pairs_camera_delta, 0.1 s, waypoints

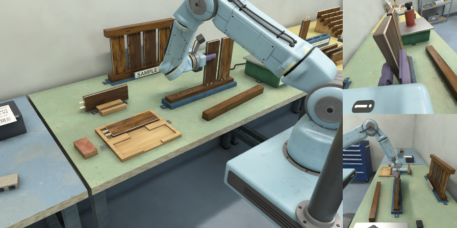R 159 -228 1169, 81 -31 51, 59 45 -67, 11. Base. Camera 592, 2 -84 -53

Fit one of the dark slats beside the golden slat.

position x=+0 y=-2 z=-1 rotation rx=-0.5 ry=+0.1 rz=+0.7 grip=+17 | base forward=+0 left=+1 turn_left=+0.0
